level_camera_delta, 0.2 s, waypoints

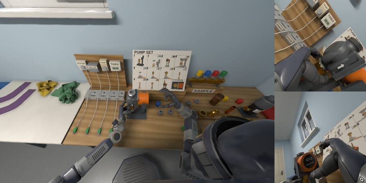R 158 492 364, -100 0 2, 2 -71 71, 89, tips 15 -5 124, 24 99 125, 6 98 126, -10 40 66, -21 39 59. L -35 561 366, 80 0 60, 60 0 -80, 60, tips 15 -9 125, 24 -84 126, 6 -84 126, -10 -40 65, -22 -40 58. Base. Head -14 49. Camera 693, 0 75 66, 100 0 0

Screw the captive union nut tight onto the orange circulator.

R500500500500500500499t500500500i501500500m500500500r500500500l500500500 L499501500500552500499t500500500i500500500m499500500r500500500l501500502 B500500500 E503499
